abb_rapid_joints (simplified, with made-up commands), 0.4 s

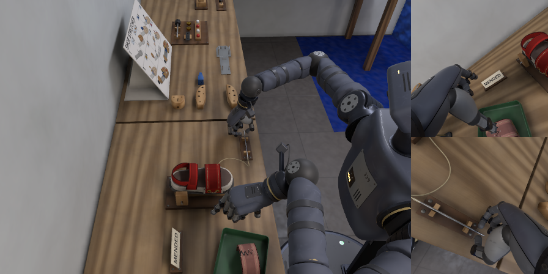R joints 36 79 -37 120 75 -86 38, 397 -370 13, -44 0 -90, 90 -3 -44, 7, tips 17 30 107, 19 61 108, 7 45 65, -10 42 57, -22 41 52. L joints 105 38 -83 132 62 -99 93, 460 94 193, 17 1 -98, -98 -5 -17, 71, tips 15 13 123, 15 -104 124, 6 -43 74, -10 -40 66, -22 -39 60. Torso joints 546. Base. Camera 525 586 986, 2 -69 -72, -100 -2 0
T_ROB_R: MoveAbsJ [35.9,79.3,-36.9,120.0,74.8,-85.7,37.7], v10, fine, tool0;
T_ROB_R: g_MoveTo 7.5;
T_ROB_R: Set_thumb [17.4,30.2,106.7];
T_ROB_R: Set_index [19.4,60.5,108.4];
T_ROB_R: Set_middle [6.7,44.9,64.7];
T_ROB_R: Set_ring [-10.0,42.4,57.2];
T_ROB_R: Set_little [-21.9,41.3,52.4];
T_ROB_L: MoveAbsJ [104.9,37.7,-83.1,131.9,62.4,-98.9,93.1], v10, fine, tool0;
T_ROB_L: g_MoveTo 71.3;
T_ROB_L: Set_thumb [14.6,12.6,122.7];
T_ROB_L: Set_index [14.9,-104.0,124.2];
T_ROB_L: Set_middle [6.5,-43.3,74.4];
T_ROB_L: Set_ring [-9.9,-40.2,66.0];
T_ROB_L: Set_little [-21.5,-39.1,59.5];
Set_torso [545.9];
Set_base [0.0,0.0,0.0];

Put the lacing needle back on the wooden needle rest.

T_ROB_R: MoveAbsJ [35.8,79.1,-36.9,119.4,74.8,-85.6,37.2], v20, fine, tool0;
T_ROB_R: g_MoveTo 61.0;
T_ROB_R: Set_thumb [15.7,-8.9,124.4];
T_ROB_R: Set_index [15.7,102.0,125.1];
T_ROB_R: Set_middle [5.7,44.0,73.7];
T_ROB_R: Set_ring [-9.9,41.0,63.0];
T_ROB_R: Set_little [-21.6,39.5,58.3];
T_ROB_L: MoveAbsJ [104.8,37.3,-83.2,131.3,62.3,-98.8,93.0], v10, fine, tool0;
T_ROB_L: g_MoveTo 71.5;
T_ROB_L: Set_thumb [14.6,12.7,122.6];
T_ROB_L: Set_index [14.9,-104.8,123.9];
T_ROB_L: Set_middle [6.5,-43.3,74.5];
T_ROB_L: Set_ring [-10.0,-40.3,65.9];
T_ROB_L: Set_little [-21.0,-38.9,59.5];
